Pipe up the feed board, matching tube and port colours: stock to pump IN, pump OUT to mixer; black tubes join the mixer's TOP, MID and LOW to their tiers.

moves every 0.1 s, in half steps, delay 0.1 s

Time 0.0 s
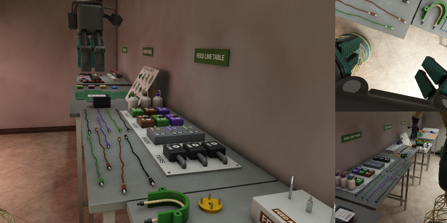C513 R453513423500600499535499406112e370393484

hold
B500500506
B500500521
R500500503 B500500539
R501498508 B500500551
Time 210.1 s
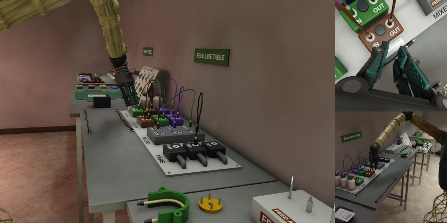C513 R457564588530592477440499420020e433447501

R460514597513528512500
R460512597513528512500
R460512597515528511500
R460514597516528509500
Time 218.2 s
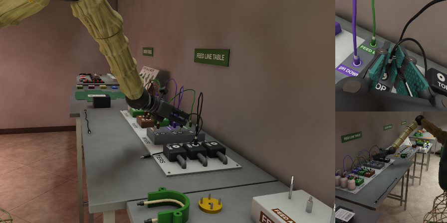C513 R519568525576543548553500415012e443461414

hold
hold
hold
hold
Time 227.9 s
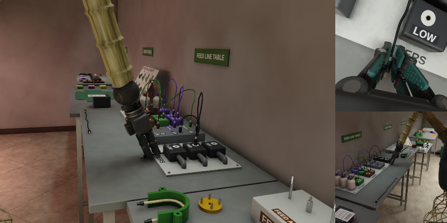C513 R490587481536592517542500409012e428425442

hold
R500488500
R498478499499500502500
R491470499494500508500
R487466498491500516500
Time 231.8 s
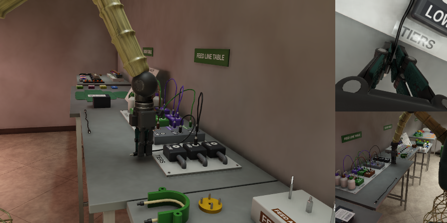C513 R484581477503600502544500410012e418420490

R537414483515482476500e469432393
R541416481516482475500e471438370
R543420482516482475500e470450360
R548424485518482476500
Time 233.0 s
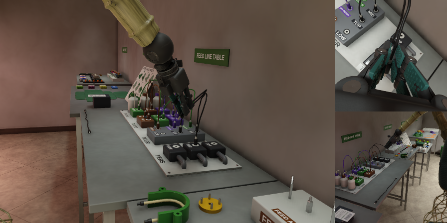C513 R522544475540576550578500437012e416425405

R584506534527484480500e551628413
R576514545525486483500e552628439
R567522554522488486500e553620467
R555536560518492488500e553608489
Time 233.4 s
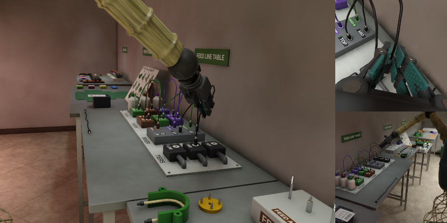C513 R540547483542561567585500447012e428450394

R540548561514496491500e547590507
R524556549512498494500e539580508
R511562533509500494500e528578496
R503560517
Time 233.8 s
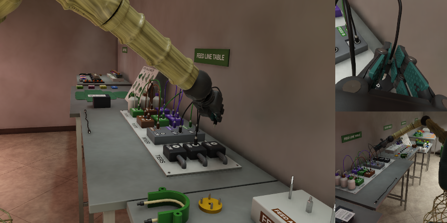C513 R548557494543552574587500450012e437467395

R498552506504500498500
R498536503
R498522503
R496510505
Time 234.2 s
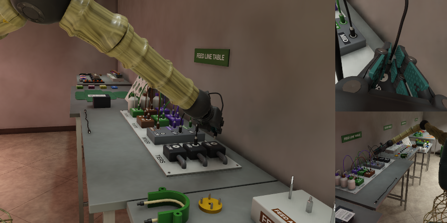C513 R549567495543549576587500450012e438476393

hold
hold
hold
hold
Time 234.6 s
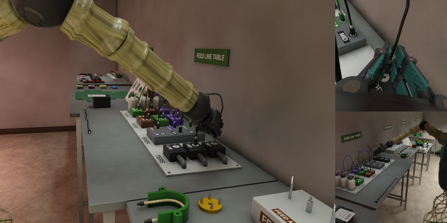C513 R548568496543549576587500450012e439476393

R502504501
R504508505
R502510504501500498500
R498510499
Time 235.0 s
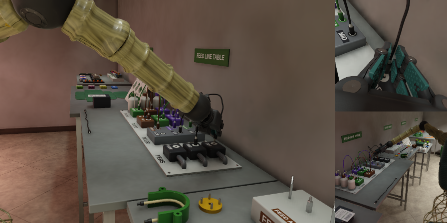C513 R549570496543549576587500450012e439478394

R495512494500500500500
R495508494
R496506492499500502507
R493506490
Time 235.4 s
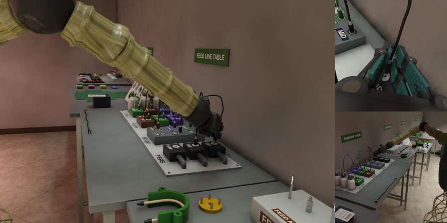C513 R548571495544548576587500450012e439480392

R494506488
R492506487
R492506487
R493506490
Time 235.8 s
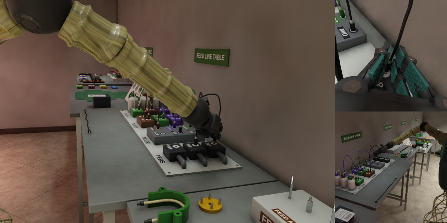C513 R547571493543548576587500450012e438480390

R496506495
R498508499
hold
hold
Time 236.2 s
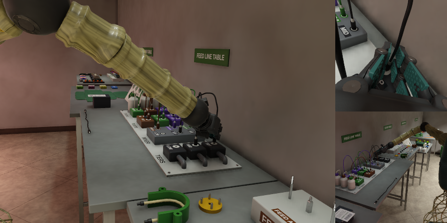C513 R547572493543548576587500450012e438480390

R498504499
hold
hold
R498504496
R497506493
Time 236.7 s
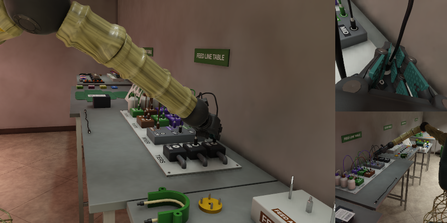C513 R547572493543548576587500450012e438480390

R498506496
hold
hold
hold
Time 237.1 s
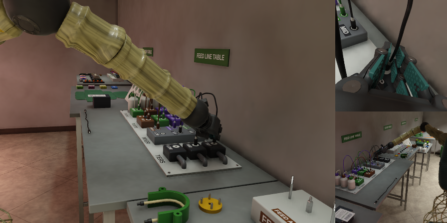C513 R547572492543548576587500450012e438480390

hold
R498504499497500500490
hold
hold
hold
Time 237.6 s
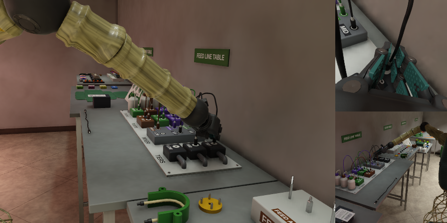C513 R547572492543549576587500450011e438480390

R500510497
R498522496
R498532496498502503500
R497540493495502504500
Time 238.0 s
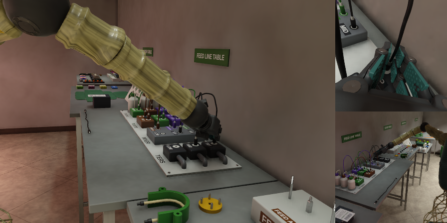C513 R547573492544548576587500450011e438482390

R497542493494500505500
R497542493
R496536495496500505500
R498520496498500503500
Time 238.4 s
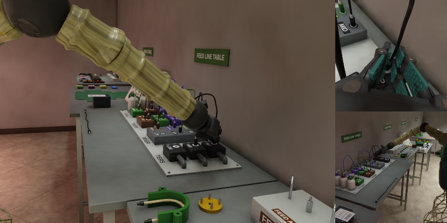C513 R547574492544548576587500450011e438482390

R500510497499500502500
R500502500
R500498500
R500498500500500500500
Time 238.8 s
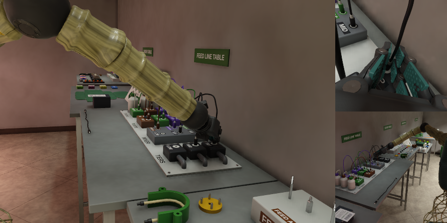C513 R547574493544549576587500450011e438481390

hold
hold
R499498502500500500500
hold
hold
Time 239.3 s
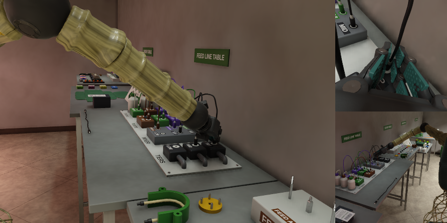C513 R547574492544548576587501450011e438482390

hold
R499500502500500500510
R499500502500500500509
hold
hold
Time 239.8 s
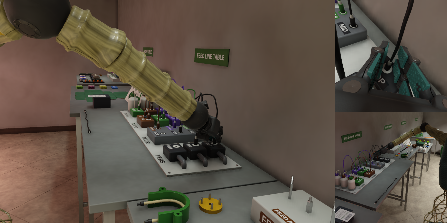C513 R547574493544548576587501450020e438482390

R498498499
R493490490
R486480478
R472468460498498499500e469480458
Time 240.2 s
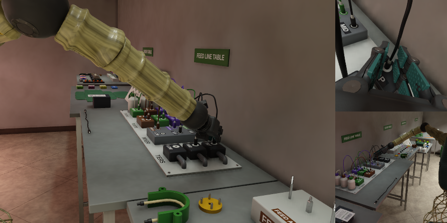C513 R546572490544548576586501450020e436481387

R460458446e454482437
R452458448496496502500e450480436
R445468460494494505500e455474450
R442474468491492506500e459468461
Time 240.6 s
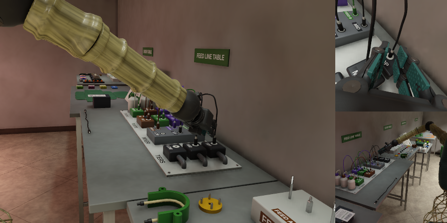C513 R536564479541551576588500452020e426476374

R436476476489490505500e462464467
R429478483486488505500e465456477
R422482485485486507500e467442488
R413482484483484507500
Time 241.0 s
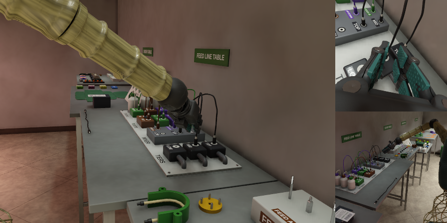C513 R521560474533559574591500459020e417466369

R403482487480482508500
R394484500477482508500
R391490517476480510500
R398498542477480508500
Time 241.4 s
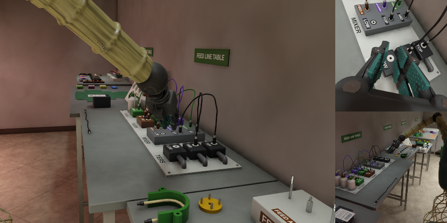C513 R499557473520571567596500471021e410445374

R407506561475480507500
R417510571476482505500
R423514575479484505500
R427516573482484504500
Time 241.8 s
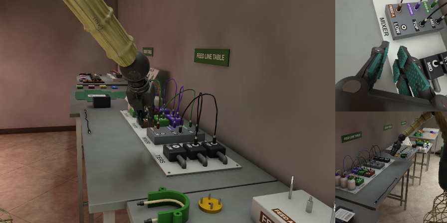C513 R480558488510582556599499484021e413429393

R430516570482484504500
R430516570480484503500
R426514578480484500500
R423512580480484500500e499450638
